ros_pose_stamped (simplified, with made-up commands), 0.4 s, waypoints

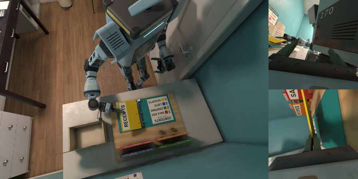R 270 -431 903, 80 55 -25, -14 -23 -96, 4. L 170 34 920, -41 -77 50, -84 53 13, 110. Base. Camera 445 -497 1795, -25 27 -93, 70 72 2
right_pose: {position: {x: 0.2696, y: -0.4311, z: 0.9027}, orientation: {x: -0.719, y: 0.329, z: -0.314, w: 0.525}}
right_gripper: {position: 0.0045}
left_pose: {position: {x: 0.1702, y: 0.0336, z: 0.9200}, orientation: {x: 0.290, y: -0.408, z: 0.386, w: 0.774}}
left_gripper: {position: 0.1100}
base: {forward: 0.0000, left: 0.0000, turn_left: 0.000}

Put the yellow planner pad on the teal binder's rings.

right_pose: {position: {x: 0.2692, y: -0.4265, z: 0.8880}, orientation: {x: -0.721, y: 0.326, z: -0.312, w: 0.526}}
right_gripper: {position: 0.0004}
left_pose: {position: {x: 0.1701, y: 0.0337, z: 0.9200}, orientation: {x: 0.290, y: -0.408, z: 0.386, w: 0.774}}
